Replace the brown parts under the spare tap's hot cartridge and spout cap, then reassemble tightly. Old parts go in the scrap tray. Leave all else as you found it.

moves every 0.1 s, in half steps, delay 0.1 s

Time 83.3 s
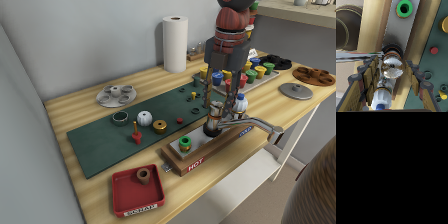C539 R532581358500600500428500569049e576425318

R503496499502614501500
R503496499502614501500
R503498499499614502500
R504498500499614502500
R504498500500614500500
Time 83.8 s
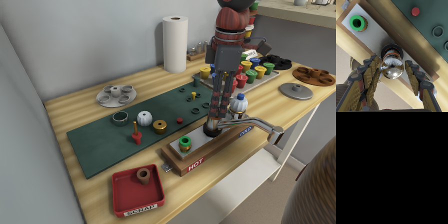C539 R532581358500600500522500598049e576425318

R503496499500614500500
R503496499499614502500
R503496499499614502500
R504496500500614500500
R503496499500614500500
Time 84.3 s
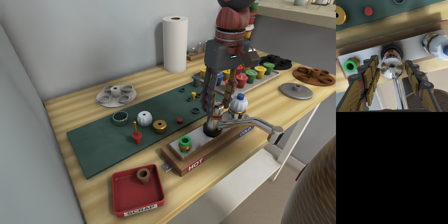C539 R532581358500600500598500521049e576425318

R503498499500614500500
R503498499501614503500
R503498499501614503500
R504496500500614500500
R504496500500614500500
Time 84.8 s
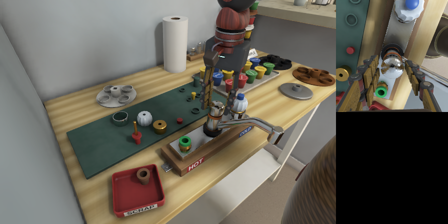C539 R532581358500600501575500434049e576425318

R503496499500614500500
R504498497499614502500
R503498499501614503500
R503496499502614501500
R503496499500590500483
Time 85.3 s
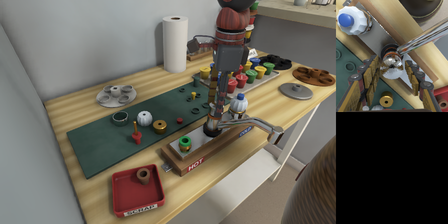C539 R532581358500600500482500402049e576425318

R503496499500546500500
hold
hold
hold
hold
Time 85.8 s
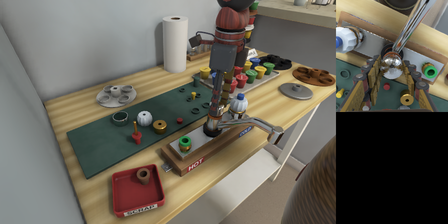C539 R532581358500600500453501412039e576425318

hold
hold
R503496499500476500500
R503494499500432500500
R503492499500398500500
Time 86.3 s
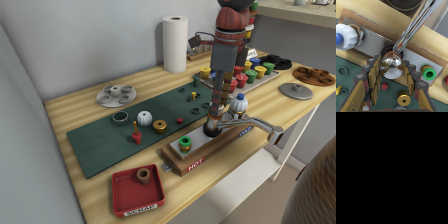C539 R532581358500600500464501407039e576425318

R503492499500386500500
R503492499500386500500
R503492499500386500500
R503492499500386500500
R503492499500386500500
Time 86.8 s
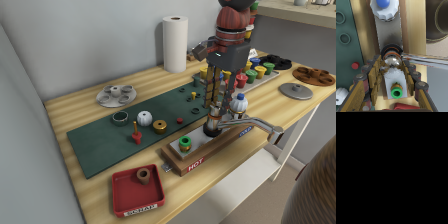C539 R532581358500600500568500427039e576424317

R503492499501386498500
R503492499501386498500
R503492499500384500500
R503492499498384499500
R503492499499386497500
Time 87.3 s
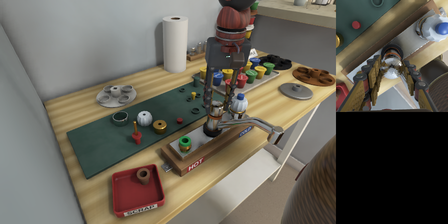C539 R532581358500600501599500512039e576424317

R504492497501386498500
R504492497501386498500
R504492497501386498500
R504492497501386498500
R504492497501386498500
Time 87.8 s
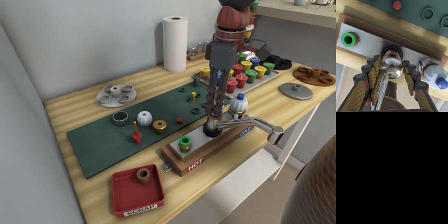C539 R532580358500600500541500591038e576424317

R504492497501386498500
R504492497501386498500
R504492497501384498500
R504492497501384498500
R504492497501386498500
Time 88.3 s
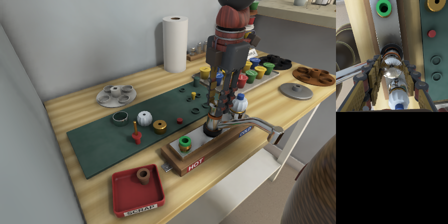C539 R532580358500600500442500582038e576424318

R505492498500386500500
R505492498500386500500
R505492498501386498500
R504492500501386498500
R504492500500386500500
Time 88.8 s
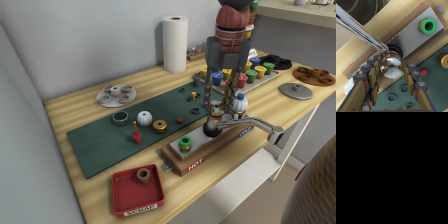C539 R532580358500600500402500482038e576424317

R504492500500410500500
R503492499501454498500
hold
R503492499500498500500
hold
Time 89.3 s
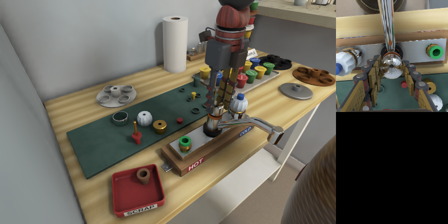C539 R532580358500600500417500444038e576424318

hold
hold
R503496499
hold
hold
hold
R503498499
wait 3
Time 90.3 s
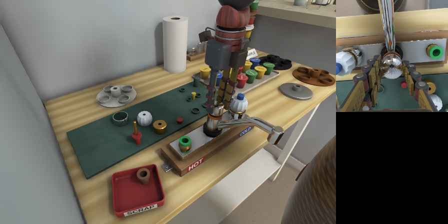C539 R532580358500600500417500444038e576424318

R503498499500500500510
hold
hold
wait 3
R504496500500510500500
R504494500500546500500
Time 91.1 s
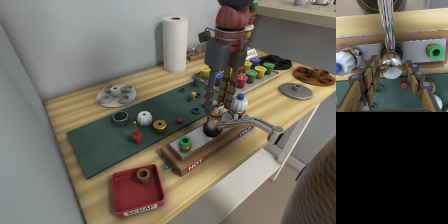C539 R532580358500600500417500444049e576424318

R504492500502582501500
R504492500502604501500
R503496499500612500500
R503498499499614502500
R503498499499614502500
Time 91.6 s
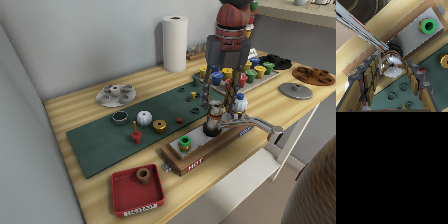C539 R532580358500600500402500522049e576424317

R504498500500614500500
R503498499500614500500
R503498499500614500500
R503498499500614500500
R504498500499614502500
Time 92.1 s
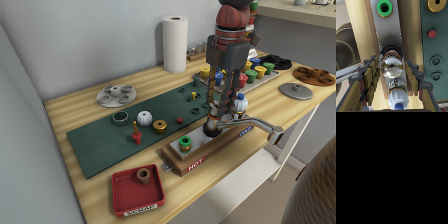C539 R532580358500600500459500591049e576424317

R504498500499614502500
R504498500500614500500
R503498499500614500500
R501498498500614500500
R503498499500614500500
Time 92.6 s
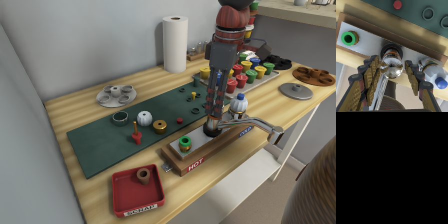C539 R532580358500600500558500582049e576424318

R503498499502614501500
R504498500501614503500
R505496498499614502500
R505496498499614502500
R503496499500614500500
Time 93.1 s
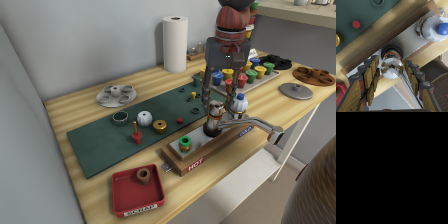C539 R532580358500600500598500482049e576424318

R503498499500614500500
R502498501500614500500
R503498499499614502500
R503496499501614503500
R504496497502614501500
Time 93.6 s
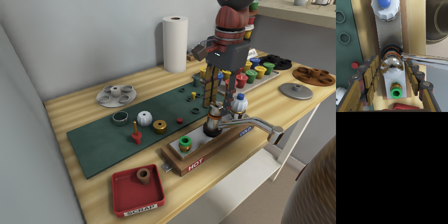C539 R532581358500600500544500410049e576425318

R504496497500614500500
R503498499500610500484
R502498501500574500500
hold
hold
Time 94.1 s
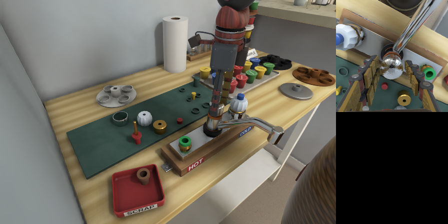C539 R532581358501600500455501411049e576425318

hold
hold
hold
hold
R504496500500496500500
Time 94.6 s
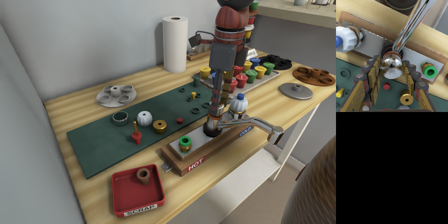C539 R532581358501600500453501412039e576425318

R504494500500460500500
R504492500500416500500
R504490500500390500500
R503490499500386500500
R503490499500386500500
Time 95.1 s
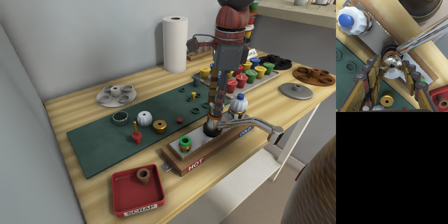C539 R532580358500600500501500400038e576424317

R503490499500386500500
R503490499500386500500
R503490499500386500500
R503490499501386498500
R503490499501386498500
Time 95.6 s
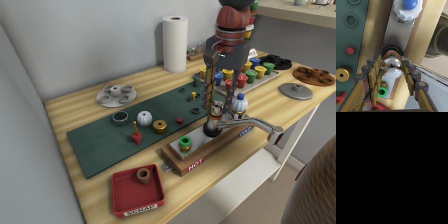C539 R532580358500600500586500450038e576424317

R503490499500384500500
R503490499500384500500
R503490499501386498500
R503490499501386498500
R503490499501386498500
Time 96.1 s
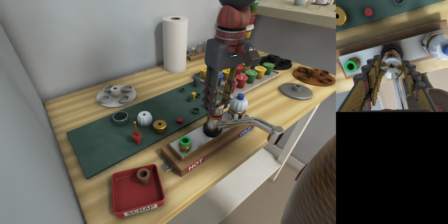C539 R532580358500600501587500549038e577424317

R503490499501386498500
R503490499501386498500
R503490499501386498500
R503490499501386498500
R504490497501386498500
